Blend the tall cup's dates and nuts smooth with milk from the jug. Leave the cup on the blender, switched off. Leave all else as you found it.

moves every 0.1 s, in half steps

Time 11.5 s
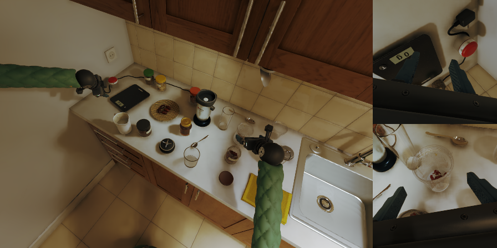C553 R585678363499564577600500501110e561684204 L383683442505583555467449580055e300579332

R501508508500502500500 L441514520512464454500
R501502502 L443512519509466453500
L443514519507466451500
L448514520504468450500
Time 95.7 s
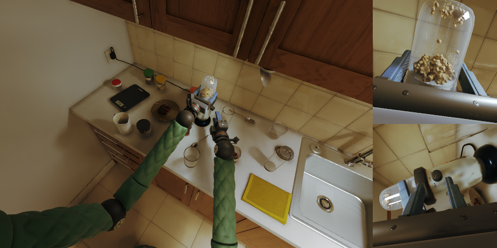C553 R545669389496510599491599490038e537692212 L535648415556485581582500443081e430694274

hold
hold
hold
hold
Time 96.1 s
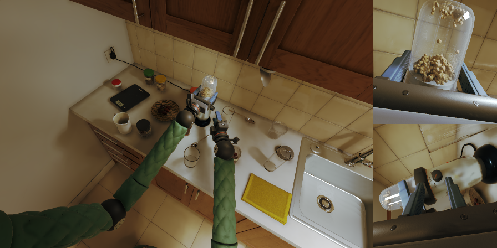C553 R545669389496510599491599490038e537692212 L535648415556485581582500443081e430694274

hold
hold
hold
hold
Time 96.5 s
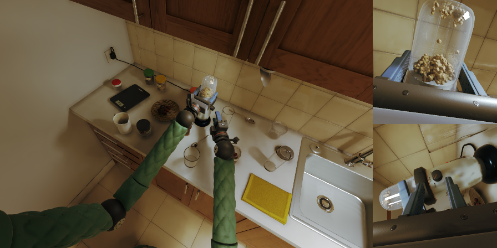C553 R545669389496510599491599490038e537692212 L535648415556485581582500443081e430694274

hold
hold
hold
hold
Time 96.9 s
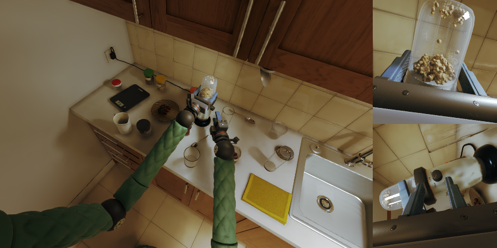C553 R545669389496510599491599490038e537692212 L535648415556485581582500443081e430694274

hold
hold
hold
hold
